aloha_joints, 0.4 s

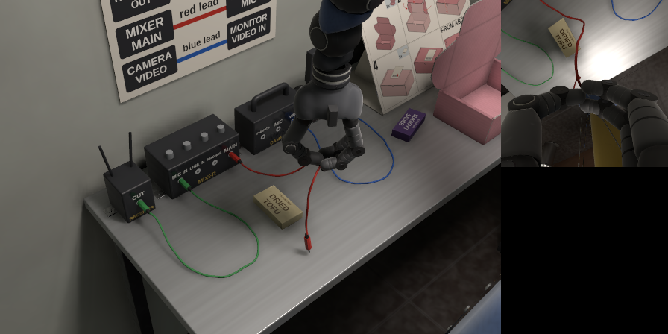R joints 121 25 -112 128 -67 17 -53, 565 -39 213, 0 0 -100, -43 -90 1, 0, tips 0 -9 159, 15 5 160, -15 4 160. Torso joints 703. Base. Camera -38 435 903, 64 -35 -68, -48 -88 0
[2.118, 0.433, -1.949, 2.239, -1.169, 0.304, -0.921, 0.00, 0.000, -0.009, 0.159, 0.015, 0.005, 0.160, -0.015, 0.004, 0.160, 0.703, 0.000, 0.000, 0.000]

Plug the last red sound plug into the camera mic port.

[2.133, 0.405, -1.938, 2.225, -1.160, 0.329, -0.959, 0.00, 0.000, -0.006, 0.156, 0.015, 0.002, 0.158, -0.015, 0.001, 0.158, 0.704, 0.000, 0.000, 0.000]
